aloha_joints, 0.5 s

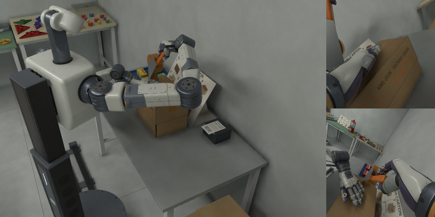R joints 99 55 -86 100 -51 47 152, 546 -110 443, 5 41 -91, 39 83 39, 18, tips 16 29 124, 25 61 127, 6 63 127, -10 43 56, -22 42 51. L joints 30 24 -48 114 38 -53 7, 490 -53 193, 19 -35 -92, -56 73 -39, 27, tips 55 -104 74, 27 -143 97, 4 -148 108, -17 -134 108, -40 -121 87. Torso joints 743. Base. Camera -507 -1063 1154, 60 54 -59, 67 -74 0
[0.527, 0.417, -0.835, 1.997, 0.669, -0.929, 0.131, 0.28, 0.055, -0.104, 0.074, 0.027, -0.143, 0.097, 0.004, -0.148, 0.108, -0.017, -0.134, 0.108, -0.040, -0.121, 0.087, 1.728, 0.965, -1.499, 1.749, -0.895, 0.825, 2.647, 0.19, 0.016, 0.029, 0.124, 0.025, 0.061, 0.127, 0.006, 0.063, 0.127, -0.010, 0.043, 0.056, -0.022, 0.042, 0.051, 0.743, 0.000, 0.000, 0.000]

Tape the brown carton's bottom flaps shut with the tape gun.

[0.447, 0.564, -0.765, 2.243, 0.677, -1.160, 0.322, 0.31, 0.056, -0.104, 0.074, 0.026, -0.144, 0.096, 0.004, -0.153, 0.103, -0.017, -0.145, 0.097, -0.039, -0.123, 0.085, 1.705, 1.034, -1.494, 1.766, -0.874, 0.869, 2.603, 0.03, 0.025, 0.067, 0.106, 0.017, 0.029, 0.110, 0.005, 0.035, 0.111, -0.011, 0.042, 0.056, -0.021, 0.041, 0.051, 0.743, 0.000, 0.000, 0.000]
